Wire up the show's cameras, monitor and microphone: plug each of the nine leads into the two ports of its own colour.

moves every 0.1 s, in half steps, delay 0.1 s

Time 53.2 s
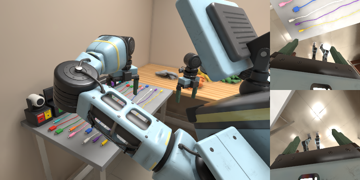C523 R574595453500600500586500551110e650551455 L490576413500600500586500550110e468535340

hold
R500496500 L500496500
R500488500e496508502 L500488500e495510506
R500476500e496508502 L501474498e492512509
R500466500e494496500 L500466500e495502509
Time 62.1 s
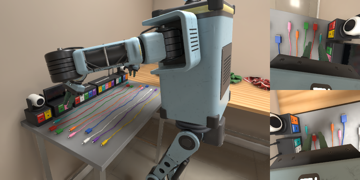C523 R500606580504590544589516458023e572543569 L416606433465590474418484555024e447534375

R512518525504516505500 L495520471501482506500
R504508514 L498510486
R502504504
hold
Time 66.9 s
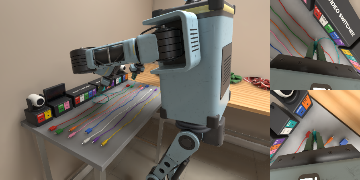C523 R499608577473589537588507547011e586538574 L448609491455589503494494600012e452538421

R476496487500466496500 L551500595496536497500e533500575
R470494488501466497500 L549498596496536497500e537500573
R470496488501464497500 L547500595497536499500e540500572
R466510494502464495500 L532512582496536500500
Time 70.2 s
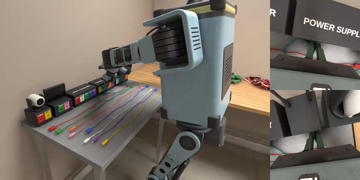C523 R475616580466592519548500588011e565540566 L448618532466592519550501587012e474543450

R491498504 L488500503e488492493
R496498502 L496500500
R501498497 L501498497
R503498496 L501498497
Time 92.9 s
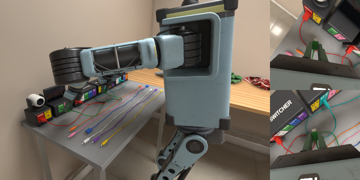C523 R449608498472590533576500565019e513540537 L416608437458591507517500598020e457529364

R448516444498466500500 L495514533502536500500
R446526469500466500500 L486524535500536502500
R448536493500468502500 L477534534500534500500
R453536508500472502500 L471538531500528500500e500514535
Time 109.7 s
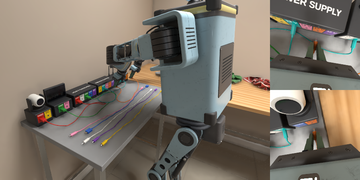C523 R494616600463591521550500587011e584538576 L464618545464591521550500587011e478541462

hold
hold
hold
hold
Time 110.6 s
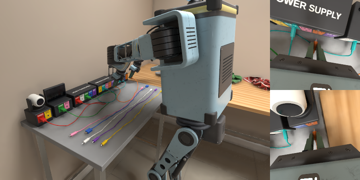C523 R492616601463591520549500587011e582538575 L462618546464591521549500587011e478541463

R488500507 L482500510
R485502506 L485500510
R482500510 L482500510
R479500512 L479500512
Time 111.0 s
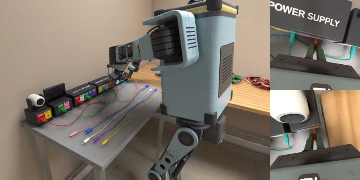C523 R489616602464591520549500587011e578539573 L459618548464591521549500587011e481542465

R475500514502500499500 L475500514
R470500516 L472500515
R474500514 L475500514
hold
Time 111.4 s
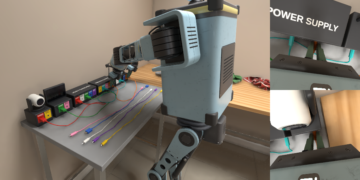C523 R487616603466592519549499587011e574540571 L457618549465592519549500587011e486542468

hold
R484498509 L484500509
R491498505 L491500505
R498498501 L496500502
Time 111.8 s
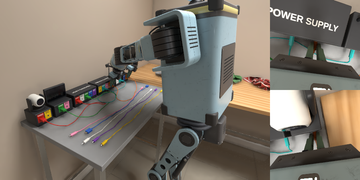C523 R487616604466592520549499587011e575540571 L457618549465592519549500587011e484542467

R503498496e515490510 L502500499
L503500496
hold
hold
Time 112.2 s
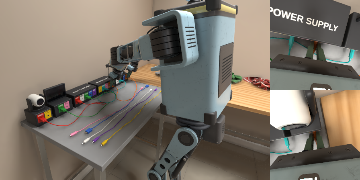C523 R487616604464591521549499587011e576538573 L457618549464591521549500587011e482542465

R502498499 B500500500
hold
hold
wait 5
R502498499500500500510 L504500498500500500510
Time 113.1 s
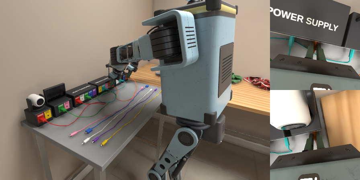C523 R487616604464591520549500587011e576538573 L457618549464591521549500587011e482542465

R502500499500500500508 L504500498497500499507
hold
R504492498 L504492498500498500500
R509480495 L506482494
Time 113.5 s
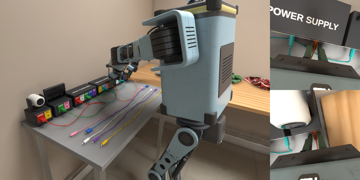C523 R488616603464591520549500587019e577538573 L458618549464591520549500587018e482542465

R516468491498508501500 L510464481500494500500
R520462487498516501504 L518452463500484500505
R523466483500524500500 L512454439500476500500
R522478481500528500500 L503468414500472500500
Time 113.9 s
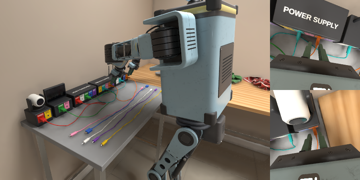C523 R492609601466591524558500582023e583534576 L460609541462591517540500592023e472537459

R521486479500530500500 L488484399500468500500e438482436
R520488478500532500500 L478494393500466500500e443486433
R521488479500532500500 L473500394497468499500e450494429
R522492479499532498500 L474504391497468499500e455500427
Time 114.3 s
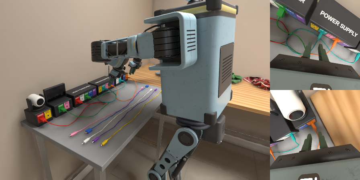C523 R496606596472591532575500566023e585533577 L457607519459591508518500598023e459534444

R520494478499532498500 L472502392498466501500e460500426
R518498474500532500500 L472502392500466500500e465498424
R519502472500532500500 L474506391499468498500e468500422
R517500472500532500500 L472502392498468501500e472498420
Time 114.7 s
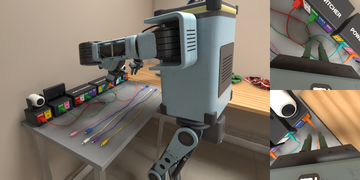C523 R501605591481591537589500546023e585533577 L451607496458591498494499600023e451534428

R519504472500532500500 L474504391498468501500e476500419
R518502474500532500500e489500497 L473502394500468500500e482496417
R517502472500532500500 L473502394499468498500e486494416
R519502472500532500500 L475502393497468499500
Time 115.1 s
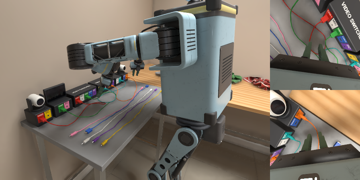C523 R504605585490591541597500524023e582533576 L446608473460591488470500595023e447533410

R519504472499532498500 L475502393498468501500
R518502474500532500500 L476500394500468500500
R518502470500532500500 L475502393500468500500e505488413
R518502470500532500500 L476502394500468500500e508484416
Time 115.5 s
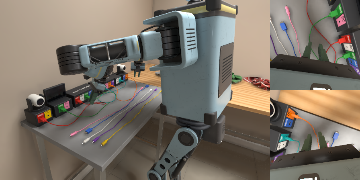C523 R509606578501591542600500497023e580536575 L440608447465591478446500584023e447532391

R519502472500532500500 L476502394500468500500e514486417
R519504472500532500500 L476502394500468500500e520488416
R518504470500532500500 L475502397498468501500e523486421
R517504468500532500500 L476504399500468500500e526486426
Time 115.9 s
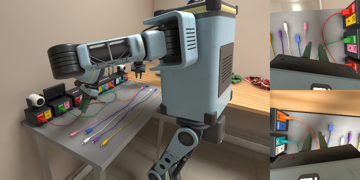C523 R512606573510591541597500476023e578538573 L435608427470591471430499571023e450529373

R522514465499532498500 L480514406499468498500e525490438
R523524460500530500500 L484522422500470500500
R521524463500526500500 L488524445498474501500
R519524472500518500500 L493522463498480501500
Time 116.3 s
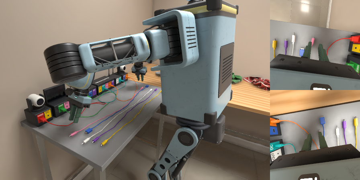C523 R517610565519591538590500455023e576543571 L432612410477591464416500554023e455528362

R509514484500510500500 L495512482500490500500
R503504494500504500500 L499504494
hold
R500500500
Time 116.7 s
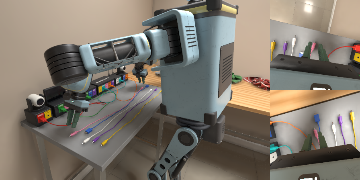C523 R518612562520591537587500451023e576544570 L431614408479591463413500550023e455528361

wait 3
R501506502500496500500 L501508502500502500500
R502514504500494500500 L503516505500508500500
R503524505500490500500 L504526507500512500500
R501532506500486500500e504504503 L504532507500514500500
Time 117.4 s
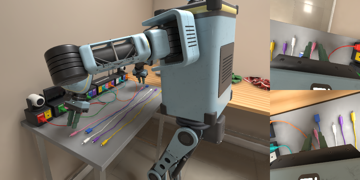C523 R518614563519591538589500454023e577545570 L432616408478591464415500553023e455529362

R503536505500488500500 L502538504500512500500
R502536504500494500500 L501538502500508500500
R501530502 L498528501
R500522500 L500522500
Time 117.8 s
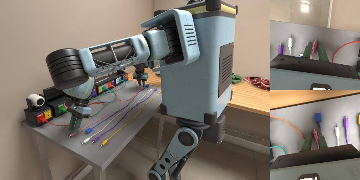C523 R519622564517591539592500460023e577548570 L432624409475591466419500559023e454533364

L500512500
R499504498
hold
R500500500500498500477 L500500500500500500477
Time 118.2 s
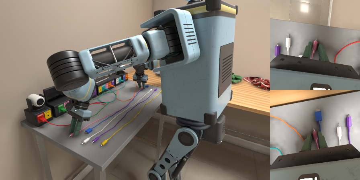C523 R519624564517591539592500460023e577548569 L432626409475591466419500559023e454533365

hold
R501500502500500500500
R500500500
hold
